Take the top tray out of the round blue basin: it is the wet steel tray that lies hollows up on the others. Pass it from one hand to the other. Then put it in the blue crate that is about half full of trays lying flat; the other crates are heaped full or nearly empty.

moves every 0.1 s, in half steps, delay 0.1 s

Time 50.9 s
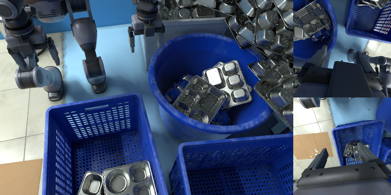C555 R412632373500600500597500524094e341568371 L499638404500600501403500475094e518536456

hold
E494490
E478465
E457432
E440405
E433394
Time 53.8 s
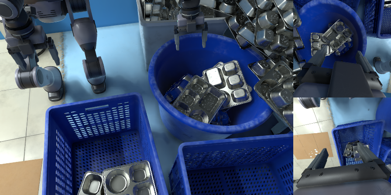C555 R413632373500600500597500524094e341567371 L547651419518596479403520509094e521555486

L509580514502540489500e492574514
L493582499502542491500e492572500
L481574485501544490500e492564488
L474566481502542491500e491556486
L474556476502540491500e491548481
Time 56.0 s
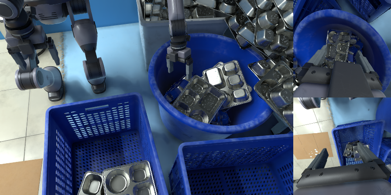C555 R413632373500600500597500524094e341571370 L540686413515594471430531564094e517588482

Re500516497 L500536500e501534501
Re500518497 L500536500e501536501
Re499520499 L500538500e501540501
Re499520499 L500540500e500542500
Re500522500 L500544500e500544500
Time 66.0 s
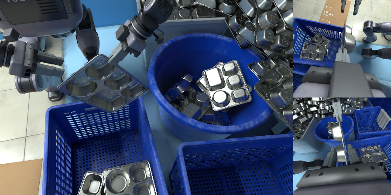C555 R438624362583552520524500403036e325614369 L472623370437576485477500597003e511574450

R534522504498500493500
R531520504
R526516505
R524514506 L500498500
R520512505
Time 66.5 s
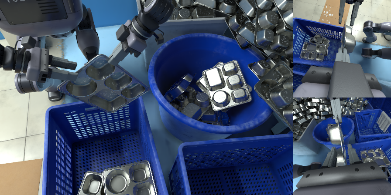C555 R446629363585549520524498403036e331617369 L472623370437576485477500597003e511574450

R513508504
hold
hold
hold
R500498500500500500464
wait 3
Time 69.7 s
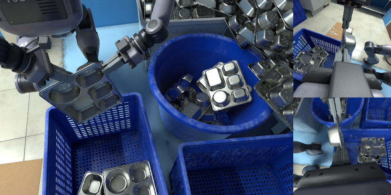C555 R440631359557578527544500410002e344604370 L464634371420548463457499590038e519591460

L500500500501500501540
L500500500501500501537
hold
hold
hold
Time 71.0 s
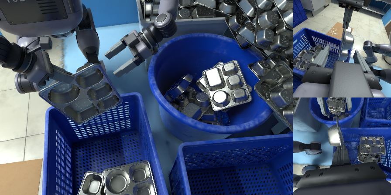C555 R439634359555580523540499408002e342604370 L474629375420547463457498590080e521593468

R469558507488518519500 L563474523
R468578508488520522500 L547480516
R475594507491516519500 L529490507
R483602504495510512500 L513496504
R490606502497506506500
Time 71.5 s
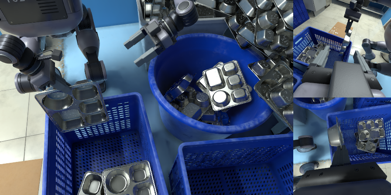C555 R432654361542591506526494404002e337607369 L487623380420547463457498590080e521594471

R497604500500502503500
R500604500
R500606500
R500602500
R500604500
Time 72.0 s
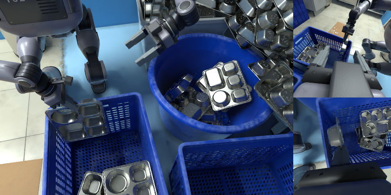C555 R431683361541591505524495403002e339622371 L487623380420547463457498590080e521594471

R500604500
R500604500
R499604499
R501602499
R500598500
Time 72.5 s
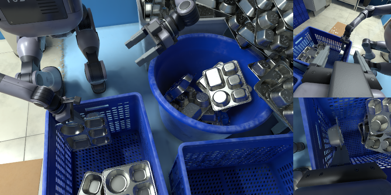C555 R431712361541591505524495403002e345638378 L487624380420547463457498590080e521594471

R500590500
R499574499
R500552500
R500530500
R500512500
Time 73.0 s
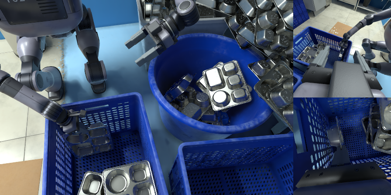C555 R431732361540591505525495403002e353647387 L487624380420547463457498590080e521594471

hold
hold
R500498500
R500500500
R500506500
R500510500
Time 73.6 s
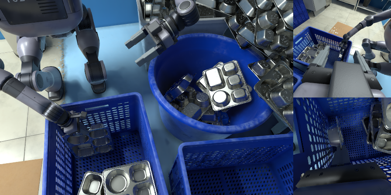C555 R431734361540591505525495403002e354648388 L487624380420547463458498591080e521594471

R500510500
R501508499
R501510499
R499498501
R497498503
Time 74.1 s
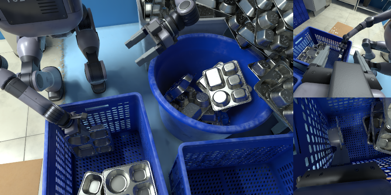C555 R431735361541591506525495403002e355648389 L487623380420547463458498591080e521594471

hold
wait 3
R500500500500500500540
R500500500500500500540
R500500500500502500540
R500500500500502500540
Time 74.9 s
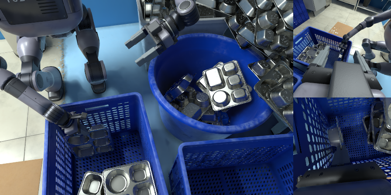C555 R431735361540591505524495403002e355648389 L487623380420547463457498591080e521594471

R501500499500500500540
R499500499499500501540
R500500500500500500540
R500500500500500500540
R500500500500500500540
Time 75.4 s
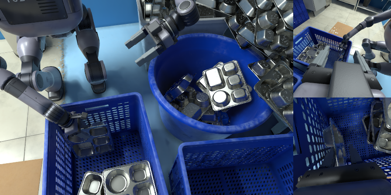C555 R431735361540591505524495403060e355648389 L487623380420547463457498591080e521594471

hold
hold
hold
R499494499
R500476500
R500452500
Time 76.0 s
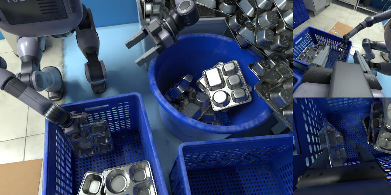C555 R431734361540591505524494403084e353647387 L487624380420547463457498591080e521594471

R500426500
R499408501
R499398501
R499394501
R499398501
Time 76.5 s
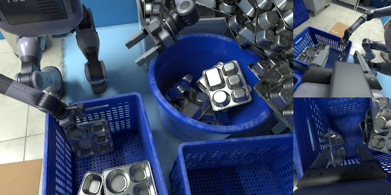C555 R431712361541591504524494403084e343634376 L487623380420547463458498591080e521594471

R500410503
R501432501
R500456500
R500480500
hold
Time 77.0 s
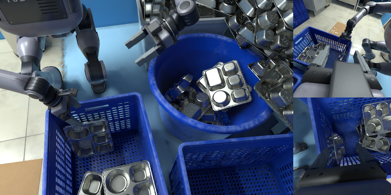C555 R431693361541591504524494403084e340626372 L487624380420547463458498591080e521594471

hold
hold
hold
hold
hold
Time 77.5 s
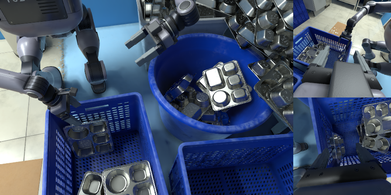C555 R431693361541591505524494403084e340626373 L487623380420547463458498591080e521594471

hold
hold
hold
hold
hold
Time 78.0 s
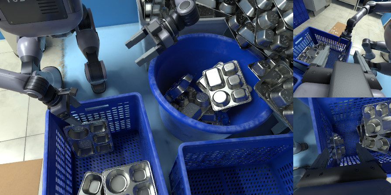C555 R431693361541591505524494403084e340626373 L487623380420547463458498591080e521594471

done
